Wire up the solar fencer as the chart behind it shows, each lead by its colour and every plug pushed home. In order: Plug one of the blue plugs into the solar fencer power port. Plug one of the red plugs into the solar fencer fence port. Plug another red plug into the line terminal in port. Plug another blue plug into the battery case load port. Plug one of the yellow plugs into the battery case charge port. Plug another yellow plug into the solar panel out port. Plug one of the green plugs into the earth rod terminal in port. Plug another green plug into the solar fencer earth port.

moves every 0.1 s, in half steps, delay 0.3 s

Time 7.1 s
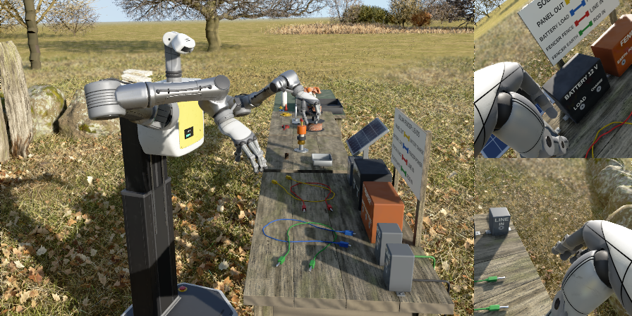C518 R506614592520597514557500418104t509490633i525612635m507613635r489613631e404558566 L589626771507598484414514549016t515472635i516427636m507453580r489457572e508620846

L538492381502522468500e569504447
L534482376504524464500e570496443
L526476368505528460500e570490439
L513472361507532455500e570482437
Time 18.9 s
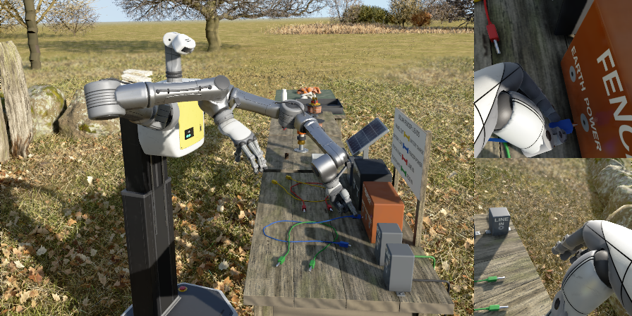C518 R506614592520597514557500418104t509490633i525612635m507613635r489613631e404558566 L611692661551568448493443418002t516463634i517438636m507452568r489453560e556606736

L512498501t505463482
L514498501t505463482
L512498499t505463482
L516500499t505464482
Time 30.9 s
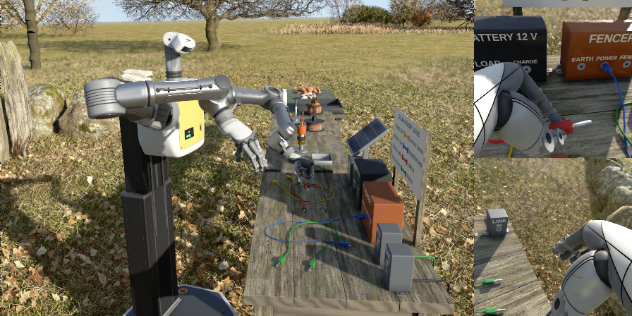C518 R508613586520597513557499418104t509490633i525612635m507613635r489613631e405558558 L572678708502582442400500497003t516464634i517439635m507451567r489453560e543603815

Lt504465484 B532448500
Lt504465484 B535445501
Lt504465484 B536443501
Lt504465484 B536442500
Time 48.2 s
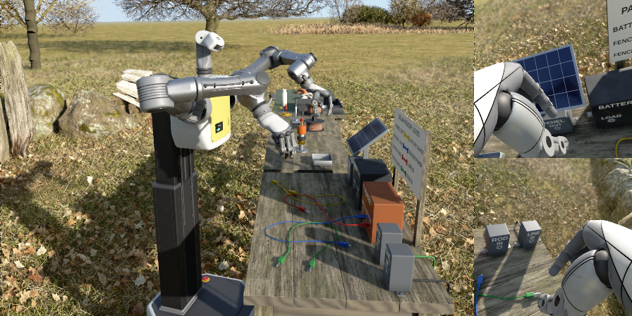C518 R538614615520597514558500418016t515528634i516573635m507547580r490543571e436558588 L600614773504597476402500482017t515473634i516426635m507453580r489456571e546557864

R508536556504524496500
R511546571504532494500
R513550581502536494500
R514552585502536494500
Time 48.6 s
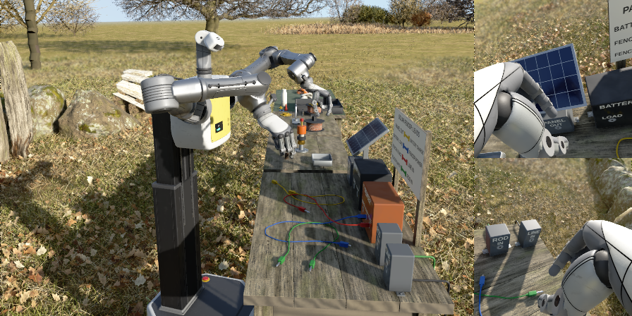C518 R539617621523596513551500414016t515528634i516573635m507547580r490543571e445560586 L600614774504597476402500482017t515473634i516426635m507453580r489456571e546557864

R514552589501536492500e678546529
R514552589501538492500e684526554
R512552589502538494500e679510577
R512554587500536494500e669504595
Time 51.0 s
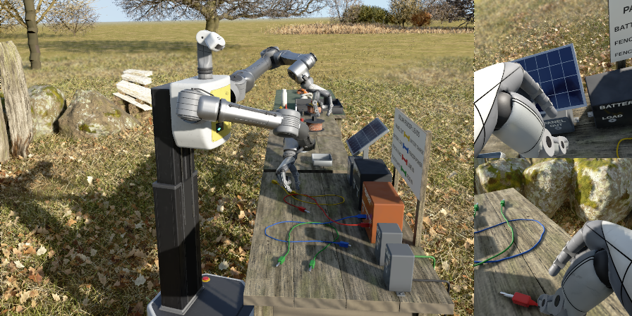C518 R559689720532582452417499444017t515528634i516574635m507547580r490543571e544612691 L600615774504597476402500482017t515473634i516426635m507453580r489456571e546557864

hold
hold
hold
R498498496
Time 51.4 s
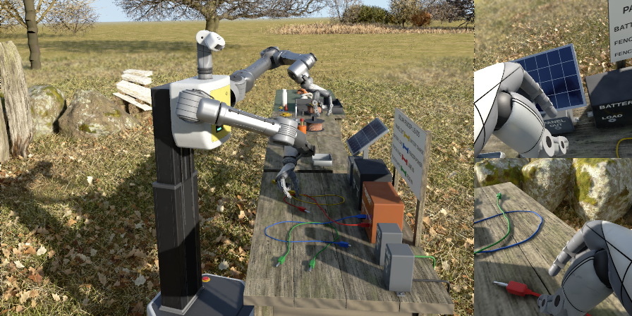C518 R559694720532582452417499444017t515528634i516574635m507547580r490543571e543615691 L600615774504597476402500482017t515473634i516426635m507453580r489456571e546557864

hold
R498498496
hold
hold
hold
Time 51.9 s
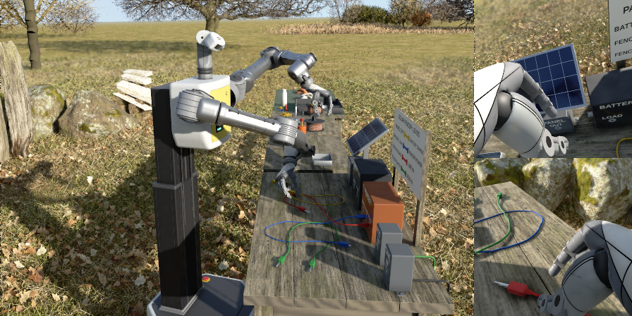C518 R559693719532582452417499444017t515528634i516574635m507547580r490543571e543614691 L600615774504597476402500482017t515473634i516426635m507453580r489456571e546557864

R503508490
R511516479e495516486
R514522471e493526480
R516524469e493524482
R516524469
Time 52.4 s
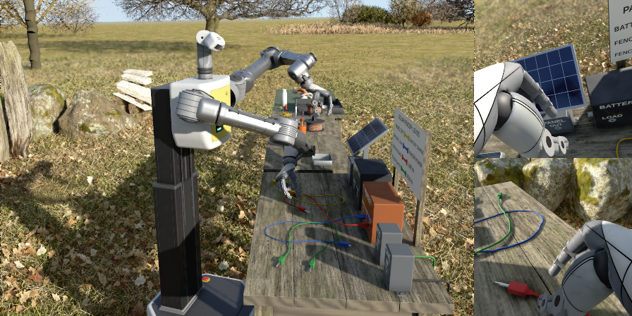C518 R560695718532582452417499444017t515528634i516574635m507547580r490543571e543616689 L600615774504597476402500482017t515473634i516426635m507453580r489456571e546557864

R516522471502498498500
R512518475e495518486
R509514481e491522489
R503508488
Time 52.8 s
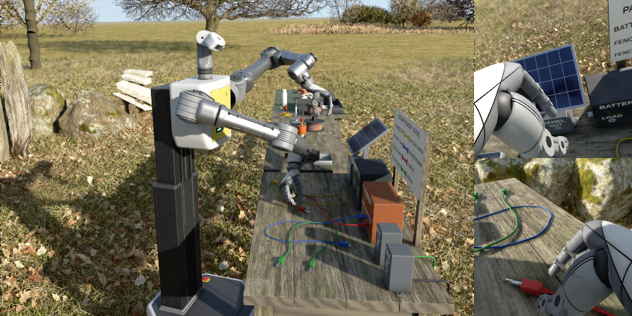C518 R564700712532582452417499444017t515528634i516574635m507547580r490543571e542620685 L600615774504597476402500482017t515473634i516426635m507453580r489456571e546557864

R500502494
hold
hold
hold
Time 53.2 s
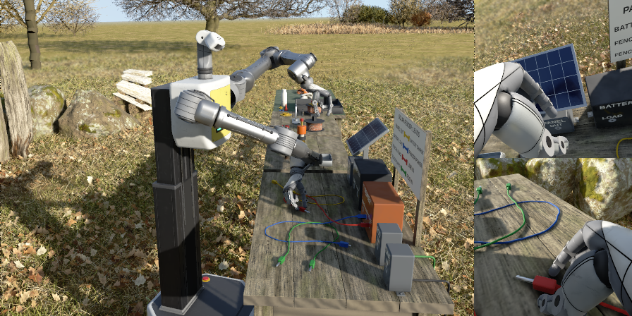C518 R566703708533582453418500443017t515528634i516574635m507547580r490543571e541622683 L600615774504597476402500482017t515473634i516426635m507453580r489456571e546557864

hold
Rt501503500i500497500
Rt501504500i500496500
Rt501504500i500496500
Rt500504500i500496500
Ri500496500
Rt500503500i500496500
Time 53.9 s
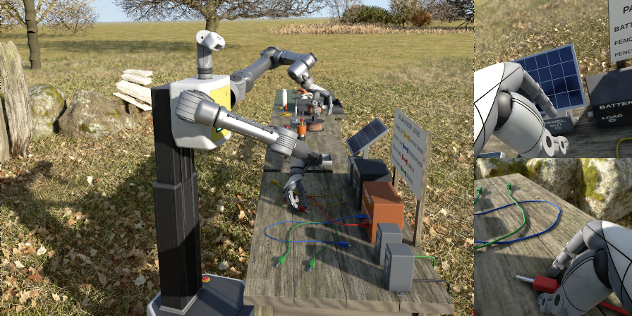C518 R566703708533582453418500443012t515531634i516571635m507547580r490543571e541622683 L600615774504597476402500482017t515473634i516426635m507453580r489456571e546557864

Rt500503500i500495500
Rt501503500i501495500
Rt500501500i500499500
Rt501512496i502487495m500500499r500500499
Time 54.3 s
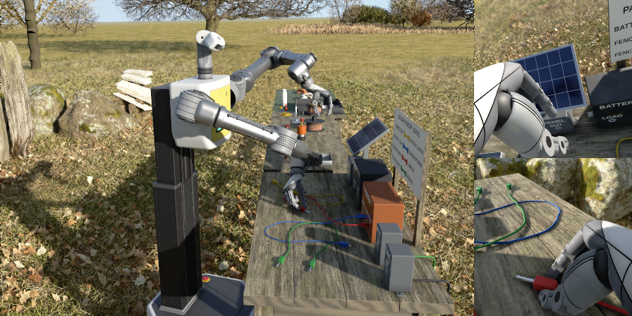C518 R566703708533582453418500443006t516534634i517566635m507547580r490543571e541622683 L600615774504597476402500482017t515473634i516426635m507453580r489456571e546557864

Rt503526490i505474488m500500496r500500497
Rt504535483i507466481
R498486500t504534484i507467483m500500496r500500497
R498464500t504534484m500500497r500500497
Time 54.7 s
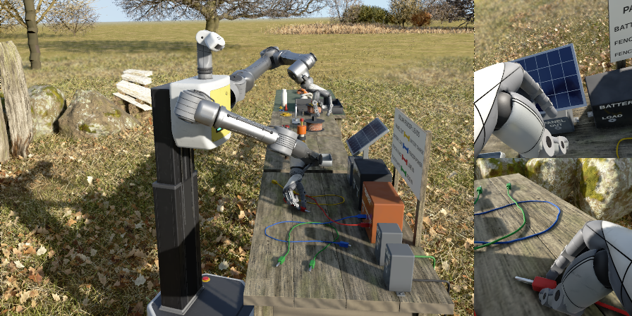C518 R566703708533582453418500443003t516536634i517563635m507547580r490543571e541622683 L600615774504597476402500482017t515473634i516426635m507453580r489456571e546557864

R498440498t504534484i507467482m500500497r500500497
R498420496t504534484i507466482m500500497r500500497
R499412482500498500500t504534484m500500497r500500497e522436471
R501416460500494500500t504534484m500500497r500501497e526412464
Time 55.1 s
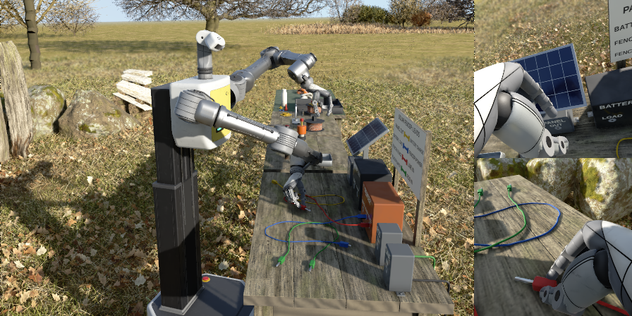C518 R566698709533582453418500443001t516538633i517563635m507547575r490544567e542618681 L600615774504597476402500482017t515473634i516426635m507453580r489456571e546557864

R504438432498490500500t504534484m500500497r500501497e521398457
R508466405498486500500t504534484m500500497e513400449
R509486389500484502500t504534484m500501498r499501498e504406446
R508496383500484502500t504534484m500501498e496430436
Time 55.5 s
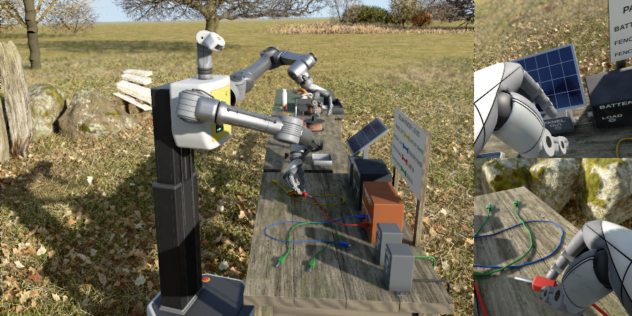C518 R566681703535582455420501440002t516537633i517563635m507547571r490544563e547600672 L600615774504597476402500482017t515473634i516426635m507453580r489456571e546557864

R508498383500484502500t504534484r500502499e489454429 Le500502500
R507500385500482500500t504534484e483468421
R509496387498482500500t504534484r500501500e479470423
R509496387498484500500t504534484e475472425
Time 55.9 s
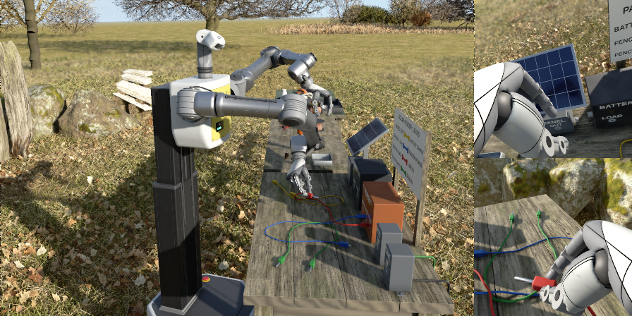C518 R569678680540582459428501431002t516537633i517563635m507548568r489545560e546585658 L600614774504597476402500482017t515473634i516426635m507453580r489456571e546556864

R507498387500484500500t504534484e469482420
R507498387500482500500t504534484e463480418
R509500385500482500500t504534484
R509498387498482500500t504534484
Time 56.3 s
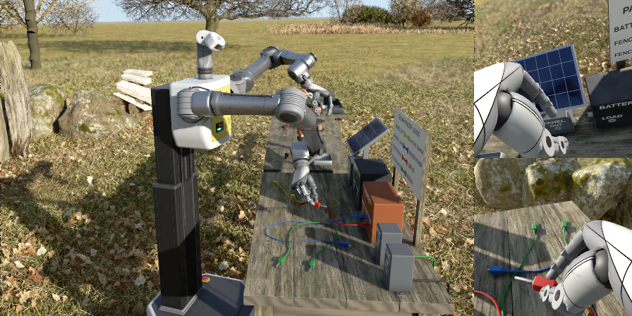C518 R571679656545582465438501422002t516537633i517563635m507548568r489547560e541578640 L600615774504597476402500482017t515473634i516426635m507453580r489456571e546556864

R509496387498482500500t504534484
R507498387500482500500t504534484
R507498387500482500500t504534484
R509498385500482498500t504534484
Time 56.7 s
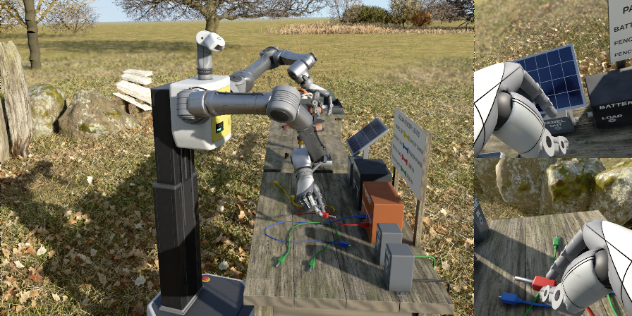C518 R574679632549582471449500414002t516537633i517563635m507548568r489547560e532573625 L600614774504597476402500482017t515473634i516426635m507453580r489456571e546557864

R509498387500482498500t504534484
R509498385500482500500t504534484e440502440
R509498387500482500500t504534484e440506444
R509498385500482498500t504534484
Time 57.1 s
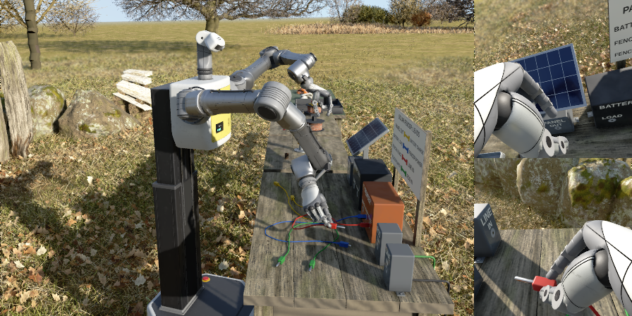C518 R576679608553582478461500408002t516538633i517563635m507548568r489547560e520569612 L600615774504597476402500482017t515473634i516426635m507453580r489456571e546557864

R511498387500484498500t504534484
R513502391500484498500t504534484
R522512406500484498500t504534484e470536474
R533524426498488498500t504534484e491554487
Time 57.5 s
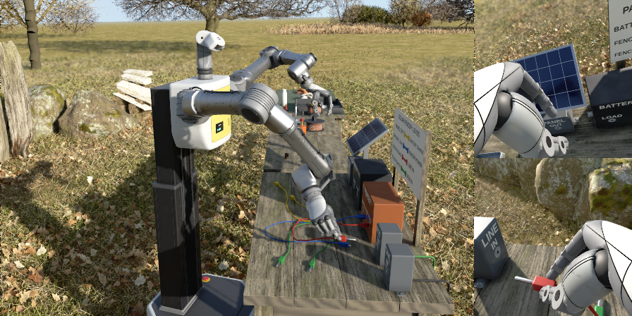C518 R579679584555582486474500403002t516538633i517563635m507548568r489547560e508570602 L600614774504597476402500482017t515473634i516426635m507453580r489456571e546557864

R539536449498494498500t504534484
R542540475500498498500t504534484
R540536491t504534484
R534530498t504534484
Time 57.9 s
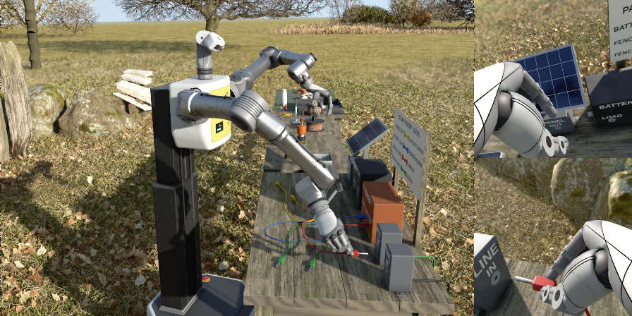C518 R584683565556582491484500401002t516537633i517563635m507548568r489547560e506578599 L600614774504597476402500482017t515473634i516426635m507453580r489456571e546557864

R522520501t504534484
R508508501t504534484
Rt504534484
Rt504534484
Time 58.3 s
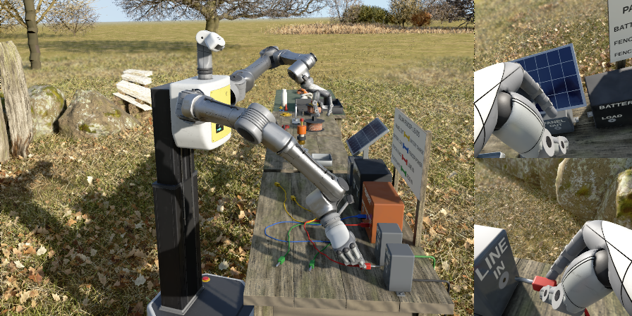C518 R592691563556582491484500401002t516537633i517563635m507548568r489547560e511587602 L600615774504597476402500482017t515473634i516426635m507453580r489456571e546557864

Rt504534484
Rt504534484
Rt504534484
R498498502t504534484
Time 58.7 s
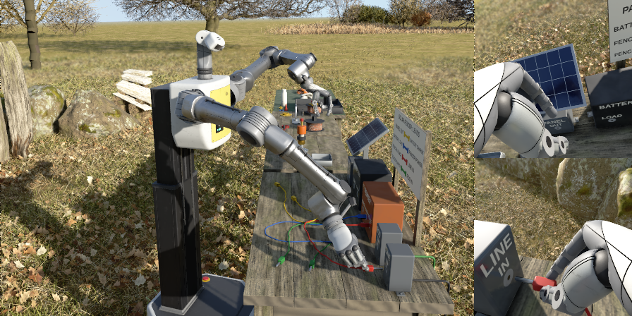C518 R593691563557582491484500401002t516537633i517563635m507548568r489547560e511587602 L600615774504597476402500482017t515473634i516426635m507453580r489456571e546557864

Rt504534484
R498498502t504534484
Rt504534484
Rt504534484
R498498500500498500500t504534484
R502498498t504534484
R504498496500496500500t504534484
R510498497t504534484
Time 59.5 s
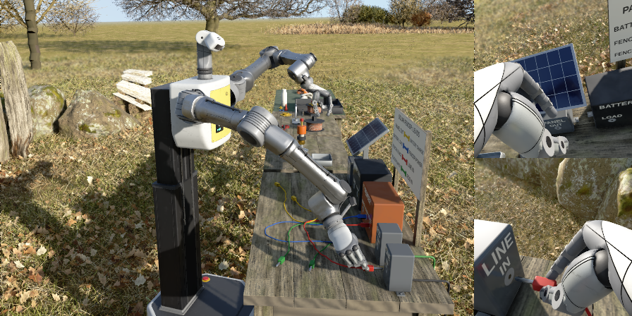C518 R593692563557582491484500401002t516538633i517563635m507548568r489547560e511587602 L600615774504597476402500482017t515473634i516426635m507453580r489456571e546557864

R514498499t504534484
R516498499t504534484
R514500499t504534484
R514500499t504534484
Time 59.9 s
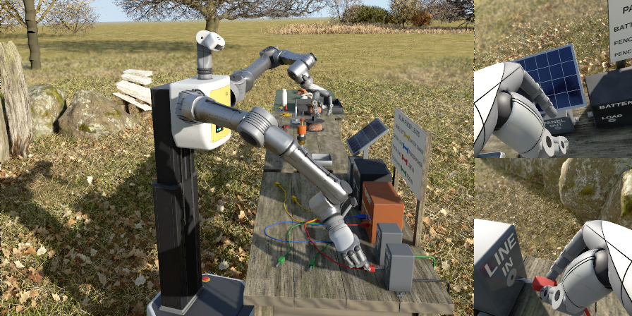C518 R595692562557582492486500401002t516537633i517563635m507548568r489547560e512589603 L600614774504597476402500482017t515473634i516426635m507453580r489456571e546557864

R514498499t504534484
R518498499500500500500t504534484
R522500499t504534484
R520502499t504534484
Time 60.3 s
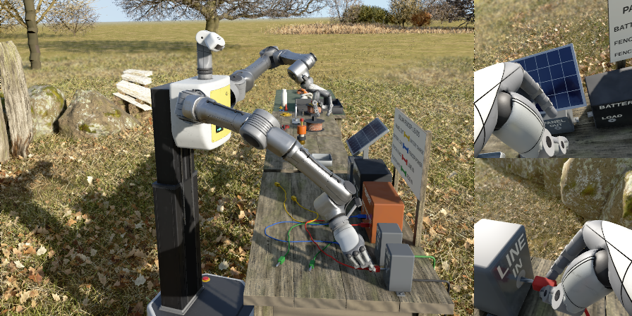C518 R598692562557582492486500401002t516537633i517563635m507548568r489547560e514591605 L600614774504597476402500482017t515473634i516426635m507453580r489456571e546557864

R522498499t504534484
R526500496t504534484
R530500496t504534484
R520500499t504534484
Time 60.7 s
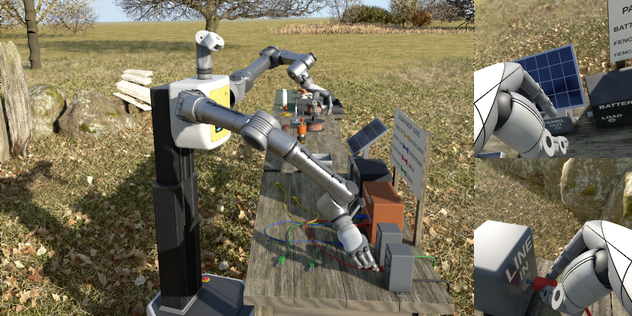C518 R601692561556582492486500401002t516537633i517563635m507548568r489547560e515593606 L599614774505597476402500482017t515473634i516426635m507453580r489456571e546557864

R514500499t504534484
Rt504534484
Rt504534484
R512500499t504534484
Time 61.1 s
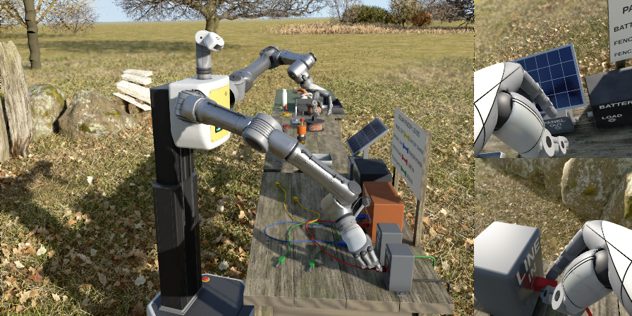C518 R603692561556583492486500401002t516537633i517562635m507548568r489547560e516595607 L600614774504597476402500482017t515473634i516426635m507453580r489456571e546557864

R504500502t504534484
R494498502t504534484
R494498502t504534484
Rt504534484
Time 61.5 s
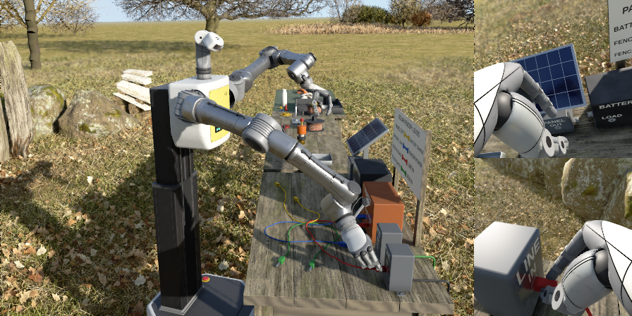C518 R603692561556582492486500401002t516537633i517562635m507548568r489547560e516594607 L600614774504597476402500482017t515473634i516426635m507453580r489456571e546557864

Rt504534484
Rt504534484
Rt503526490i505474488
Rt501509497i502491497
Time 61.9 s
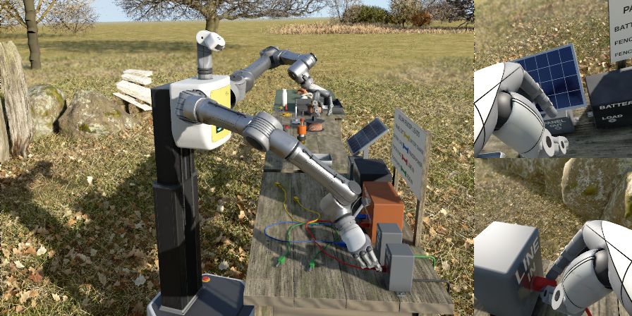C518 R603692561557582492486500401002t516537633i517563635m507548568r489547560e516593607 L600615774504597476402500482017t515473634i516426635m507453580r489456571e546557864

R498498500t500499500i500501500
R498498500
hold
Rt500500499i500500499
Rt500498500i500502500
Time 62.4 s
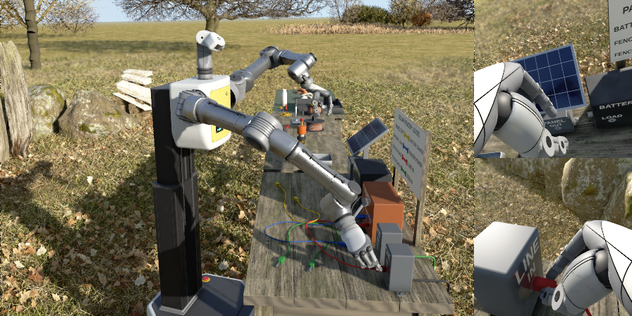C518 R603692561557582492486500401006t516535634i517565635m507548568r489547560e516593607 L600615774504597476402500482017t515473634i516426635m507453580r489456571e546557864

Rt499494500i499507500m500499503r500499503
Rt499492500i499509500m500499505r500499506
Rt499495500i499506500m500497506r500499506
Rm499500507r500499506
Rt500500501r500498505
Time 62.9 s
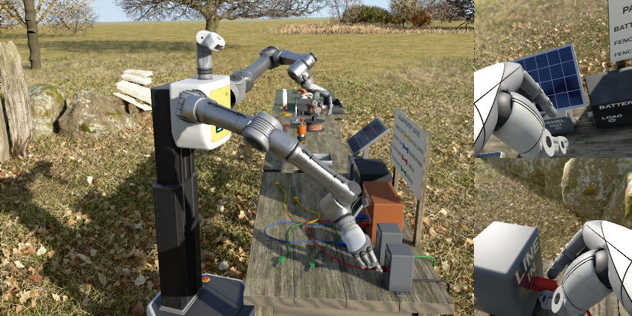C518 R603692561557582492486500401014t515529634i516571635m507547570r489546563e516593607 L600615774504597476402500482017t515473634i516426635m507453580r489456571e546557864

Rm499501504
Rr500499502
Rm500500502
Rm500500502
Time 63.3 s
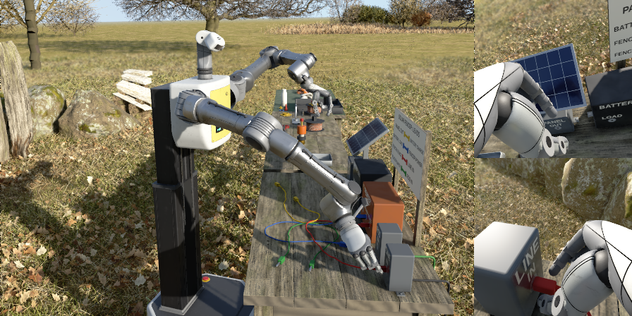C518 R603692561557582492486500401017t515527634i516574635m507547578r489544570e516593607 L600615774504597476402500482017t515473634i516426635m507453580r489456571e546557864

hold
R496496502
R486482503m500501501
R474464504
R463450510500502500500
R458448525e481436485
R459460551500506500500e490446495
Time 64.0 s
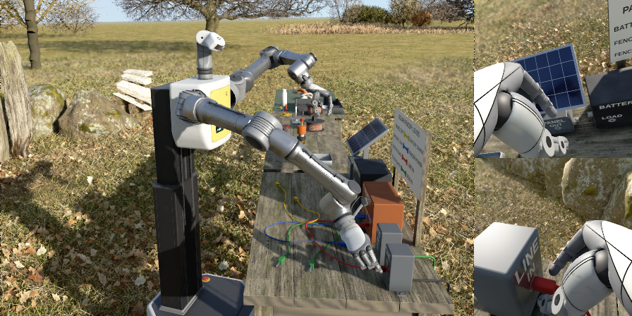C518 R602689562557582492486500401017t515527634i516574635m507547580r489543571e514588605 L600615774504597476402500482017t515473634i516426635m507453580r489456571e546557864

R463474577500512502500e504462506
R470490594500514502500
R477498602500514500500
R477504606500514500500
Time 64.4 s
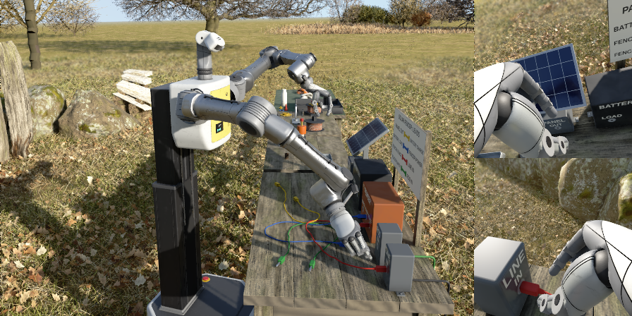C518 R593680569557582490483500401017t515528634i516574635m507547580r489543571e511576602 L600614774504597476402500482017t515473634i516426635m507453580r489456571e545557864

R477504606502516500500
R475504606502516502500
R475504606500516502500
R477504606500516500500e547510547
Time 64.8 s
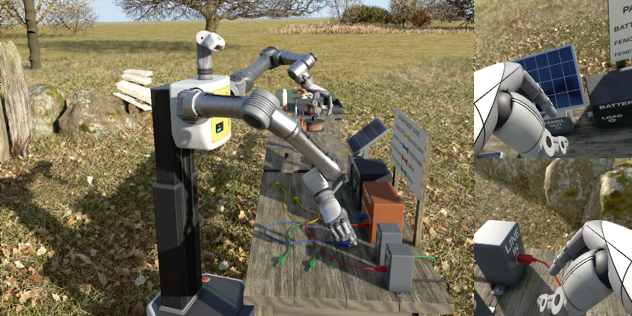C518 R588680590555582484473500404017t515528634i516574635m507547580r489543571e516574607 L600615774504597476402500482017t515473634i516426635m507453580r489456571e546557864

R479506606500514500500
R479510604500514500500
R478518596500514502500
R483538571502510502500
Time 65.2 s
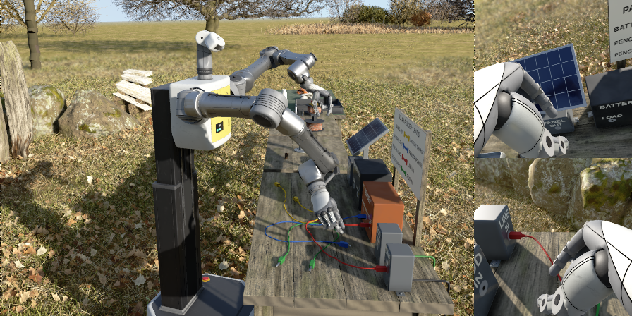C518 R583680612553582478462500407017t515528634i516574635m507547580r489543571e525576616 L600614774504597476402500482017t515473634i516426635m507453580r489456571e546557864

R487556543502506500500
R491554519
R494540506500502500500
R498520500
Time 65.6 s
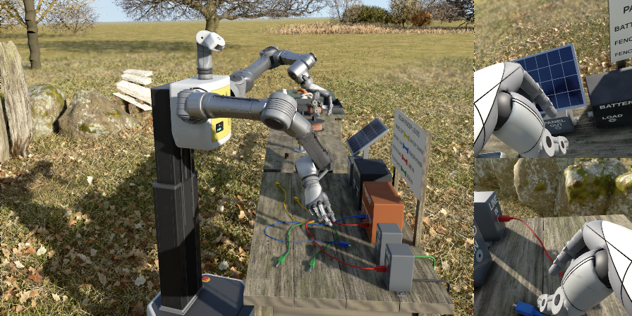C518 R580686630551582474454500411017t515528634i516574635m507547580r489543571e532585625 L600615774504597476402500482017t515473634i516426635m507453580r489456571e546557864

hold
R498498500
hold
R500500498
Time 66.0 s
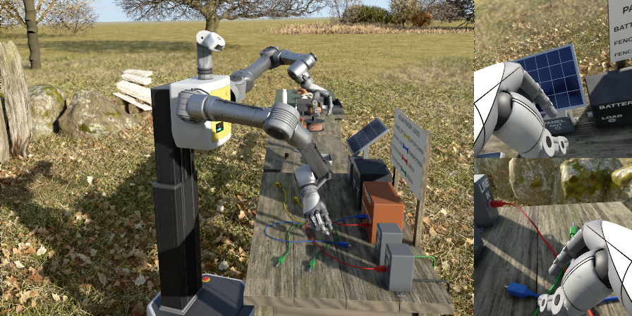C518 R579694631550582473453500412017t515528634i516574635m507547580r489543571e533590626 L600615774504597476402500482017t515473634i516426635m507453580r489456571e546557864

R508506493
R517514489500498500500
R523520484
R527524482
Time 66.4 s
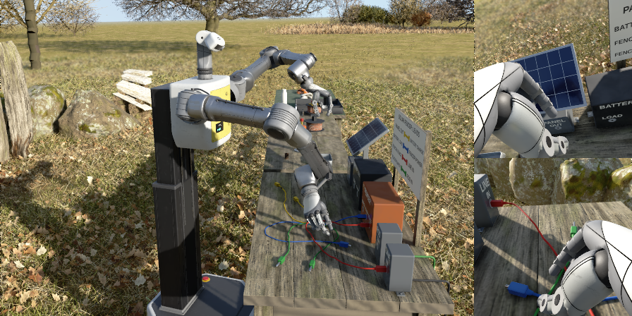C518 R580694631550582473453500412017t515528634i516574635m507547580r489543571e533590627 L600615774504597476402500482017t515473634i516426635m507453580r489456571e546557864

R527524482
R527522484502498498500
R521518487
R515514491
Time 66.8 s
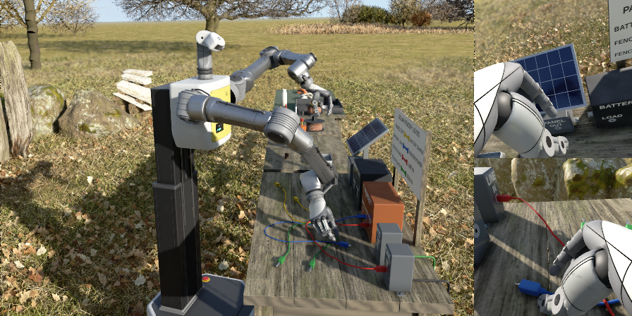C518 R586700627550582473454499411017t515528634i516574635m507547580r489543571e534595628 L600615774504597476402500482017t515473634i516426635m507453580r489456571e546557864

R508506493
hold
hold
hold
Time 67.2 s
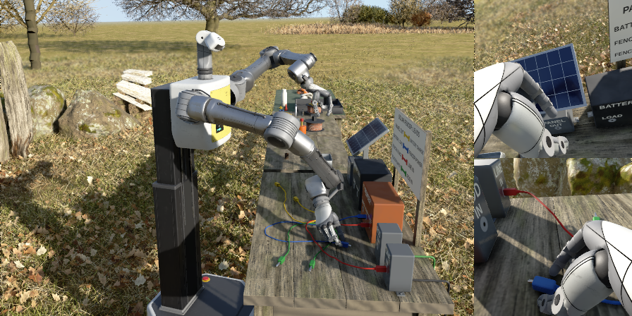C518 R590703625551582474455500411017t515528634i516574635m507547580r489543571e534598629 L600615774504597476402500482017t515473634i516426635m507453580r489456571e546557864

hold
R498500500t500502500
Rt501506500i500496500
hold
Rt501505500i500496500
Rt501504500i500496500
